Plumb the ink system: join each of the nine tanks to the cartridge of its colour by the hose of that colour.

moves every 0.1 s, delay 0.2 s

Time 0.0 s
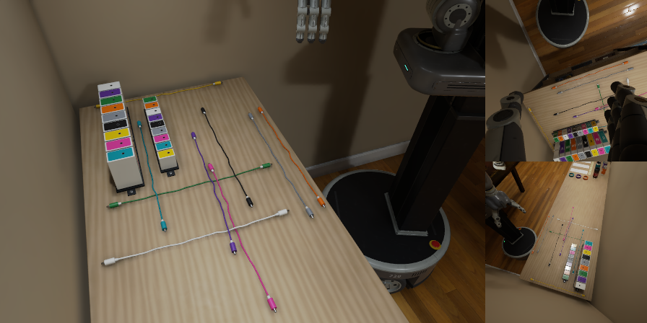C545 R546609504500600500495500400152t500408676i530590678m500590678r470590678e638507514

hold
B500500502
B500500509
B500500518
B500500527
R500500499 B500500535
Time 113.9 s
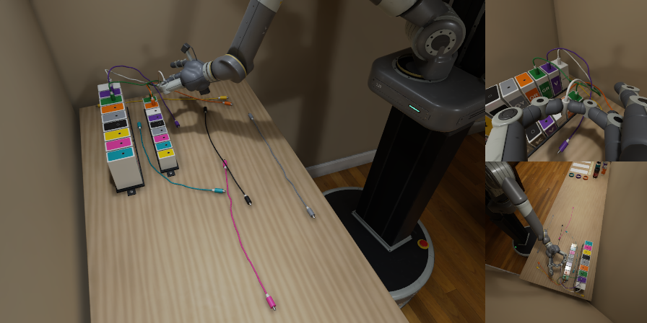C545 R432665510412537528535512593005t500483657i530595676m500512659r470595676e540550484

R487512496510501514500
R486517494511501512500
R485521493512501509500
R489523496509501505500
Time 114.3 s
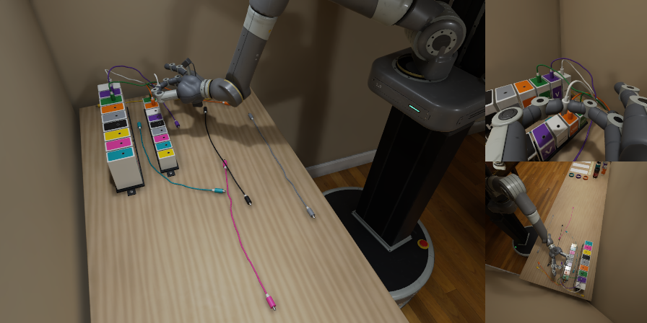C545 R426668509407515532533505594005t500483657i530595676m500512659r470595676e532566481

R494521498504500501500
R498516499
R499512499
R499506500500500500500
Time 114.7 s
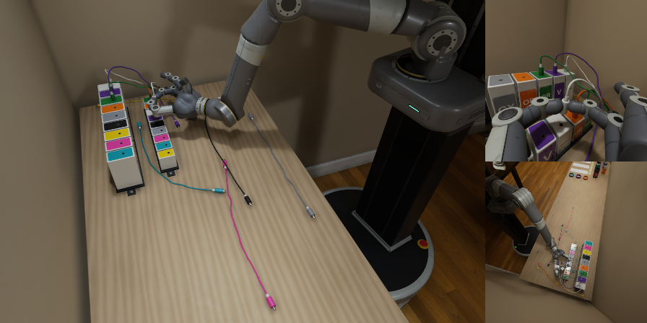C545 R422677507406505534534497594005t500483657i530595676m500512659r470595676e526582479

hold
hold
hold
hold
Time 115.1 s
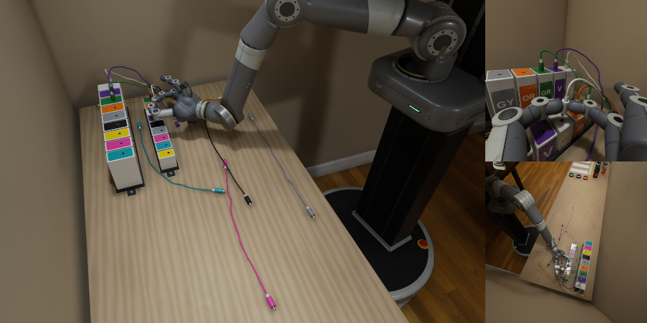C545 R422680507406505534534497594005t500483657i530595676m500512659r470595676e526585479

R500503500
R500505501
R500506501
R500505500
R500505500
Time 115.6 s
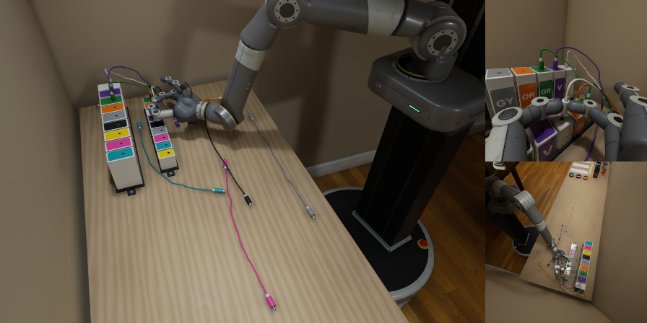C545 R422681507406505534534497594005t500483657i530595676m500512659r470595676e525586479

R500506500
R500507500
R501508500
R501512500
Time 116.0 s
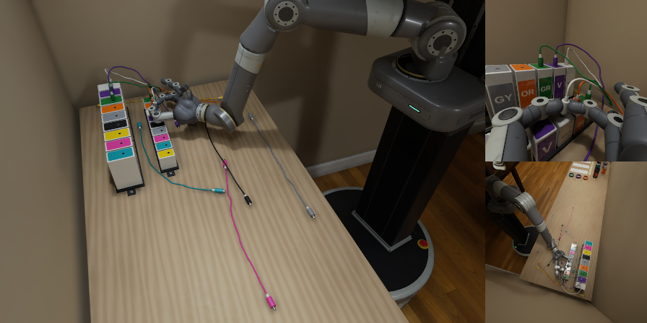C545 R422683507406505534534497594005t500483657i530595676m500512659r470595676e525589479

R501516500
R501519500
R501523501
hold
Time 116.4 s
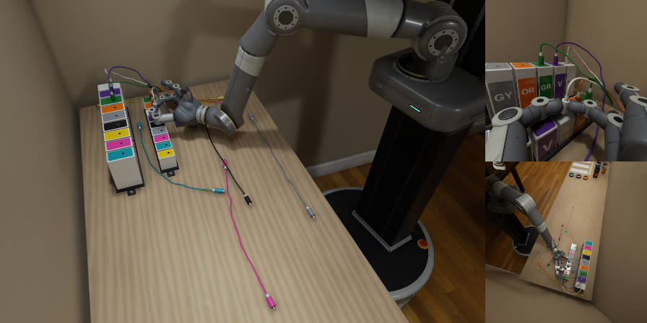C545 R422684507406504534534497594005t500483657i530595676m500512659r470595676e525591479

hold
R502510502
R502503502
R502502502
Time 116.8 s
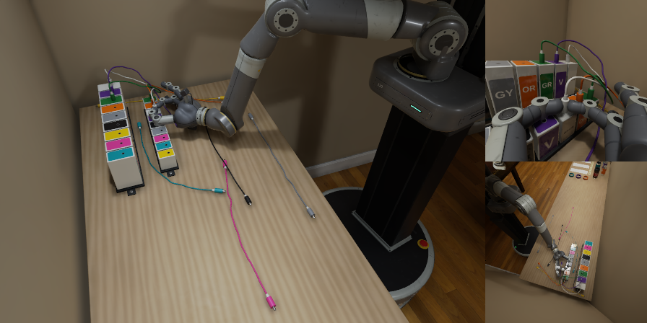C545 R421686506406504534533498594004t500483657i530595676m500511659r470595676e525593479

hold
hold
R501502502t500511494m500482490
R501501502t500500499m500499500
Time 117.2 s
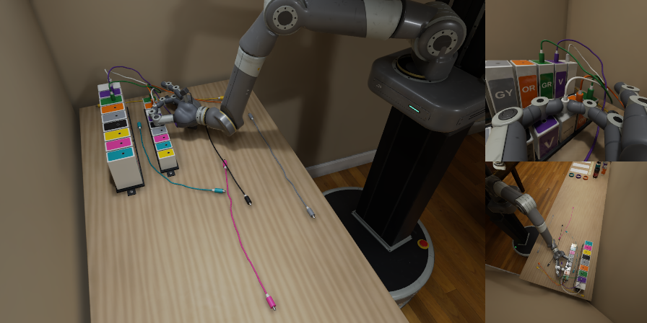C545 R421686506406506534534497594004t500483657i530595676m500511659r470595676e525591479

Rt500499500m500501500
Rt500498500m500502500
Rt500497499m500503499
R500500502t500493500i500508496m500510500r500509496
Rt500486500i500519490m500515501r500519490
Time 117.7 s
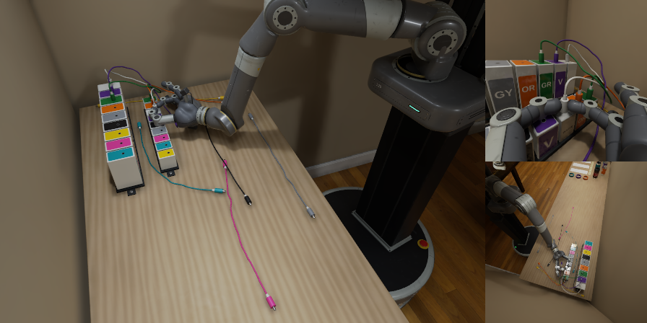C545 R422686507406506534534497594009t500480658i530595676m500513659r470595676e525591479

R502499499t500485500i500520488r500519489
R508498494t500487500i500517488r500517488
R514495488498500499500t500495501i500512491
R517490480493501495500t500503501i500508494r500508493
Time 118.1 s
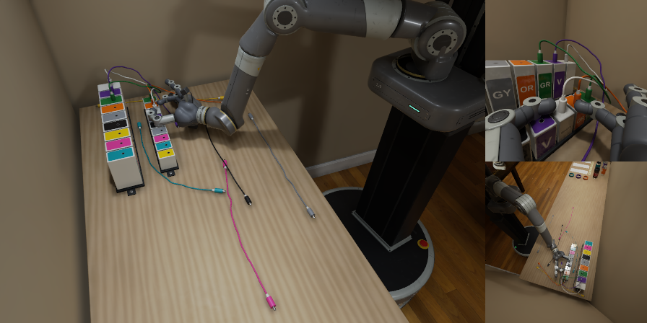C545 R422686507406506534534497594033t500469657i530611667m500526660r470611668e525591479

R518486472487501491500t500505501i500504497r500505495
R519482467482501486500t500505500i500501499
R520480467480501483500i500501499r500502498
R518480474487497480500
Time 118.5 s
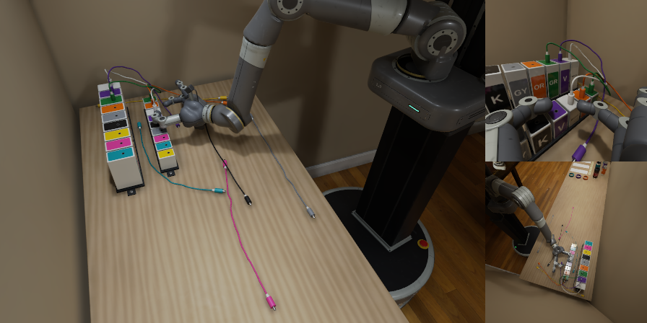C545 R429682499407516534535504594038t500466658i530624658m500528660r470622659e527578477

R515482484495491478500i500502498
R511484493501487478500r500501500
R510485499505485478500
R510486501506484478500
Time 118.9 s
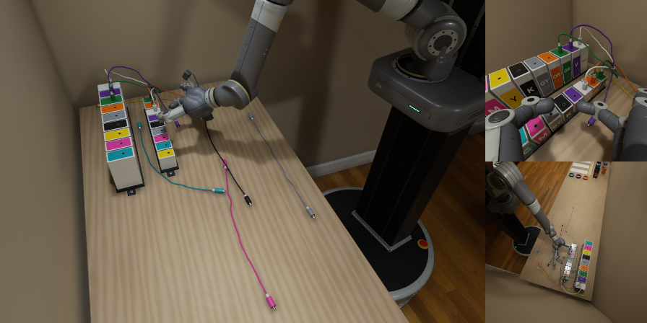C545 R437675487415547524533512594036t500469658i530623659m500528660r470624657e538553477

R509487503506483479500i500503497
R510490504506483480500
R510492504504484480500
R511495503503484479500
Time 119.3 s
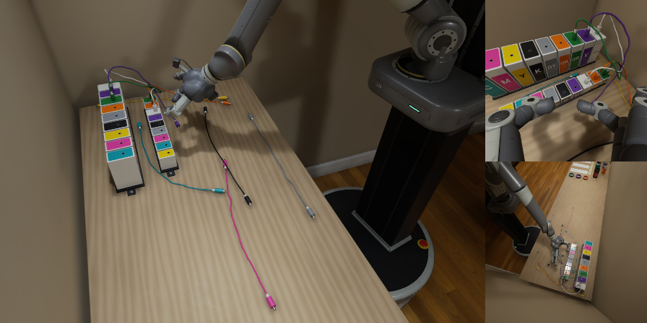C545 R442669487429570511511496599036t500469658i530623659m500528660r470625657e548540478

R510497503502483479500
R510499503501483480500
R509501503500484480500
R509502502500483480500
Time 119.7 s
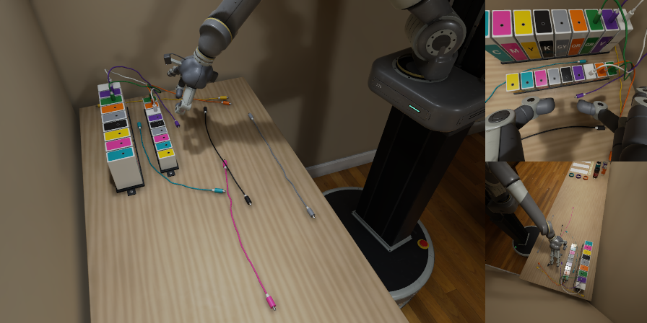C545 R448667487452588500484491598036t500469658i530622659m500528660r470625657e551537482

R508504501500482479500
R508505501500483479500
R507507501501483480500
R507509501501482480500
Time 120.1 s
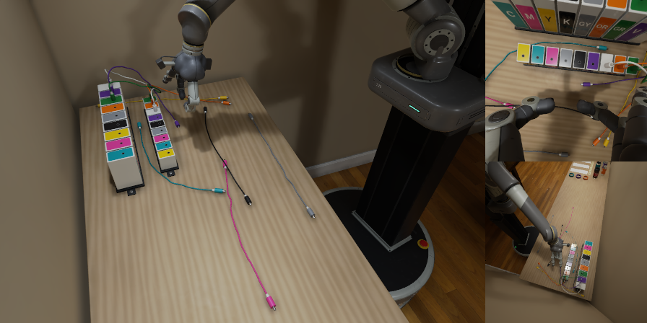C545 R453668488481598492457499590036t500469658i530622659m500528660r470625657e546543487

R507510500501482480500
R506513500502482480500
R506516499503482482500
R508520499502487487500
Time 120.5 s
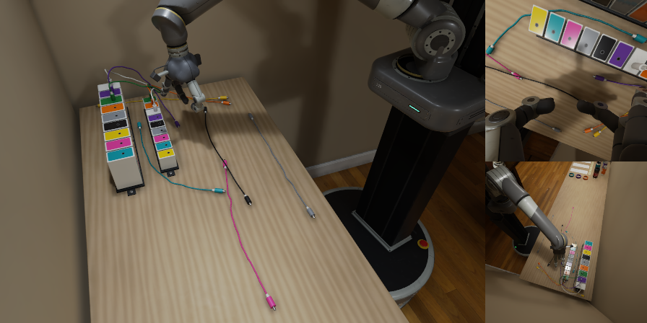C545 R457672489513599493436514576036t500469658i530622659m500528660r470625657e535559486

R510522499501493492500
R509519501
R505514500
R503508500
